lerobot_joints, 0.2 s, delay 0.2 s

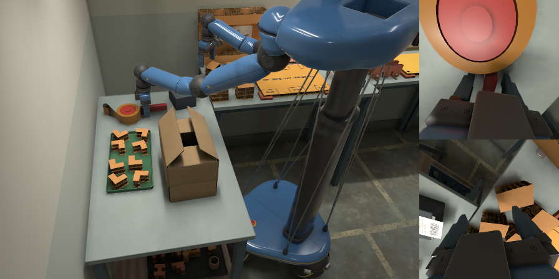R joints -14 49 60 0 -109 4, 672 -67 134, 0 0 -100, 18 -98 0, 94. L joints 14 46 45 0 -91 44, 667 359 16, 0 0 -100, 85 -53 0, 57. Torso joints 655. Base. Camera -502 1139 1048, 51 -55 -66, -71 -70 3
{"right_j1.pos": -14.2, "right_j2.pos": 49.1, "right_j3.pos": 59.9, "right_j4.pos": -0.1, "right_j5.pos": -109.1, "right_j6.pos": 3.6, "right_grip.pos": 100, "left_j1.pos": 13.7, "left_j2.pos": 45.8, "left_j3.pos": 44.8, "left_j4.pos": -0.1, "left_j5.pos": -90.6, "left_j6.pos": 44.4, "left_grip.pos": 60, "t1.pos": 654.5, "forward.pos": 0.0, "left.pos": 0.0, "turn_left.pos": 0.0}

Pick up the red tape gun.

{"right_j1.pos": -14.2, "right_j2.pos": 49.2, "right_j3.pos": 59.8, "right_j4.pos": -0.1, "right_j5.pos": -109.0, "right_j6.pos": 3.6, "right_grip.pos": 100, "left_j1.pos": 13.7, "left_j2.pos": 46.0, "left_j3.pos": 44.3, "left_j4.pos": -0.1, "left_j5.pos": -90.3, "left_j6.pos": 44.2, "left_grip.pos": 18, "t1.pos": 654.3, "forward.pos": 0.0, "left.pos": -0.1, "turn_left.pos": 0.0}
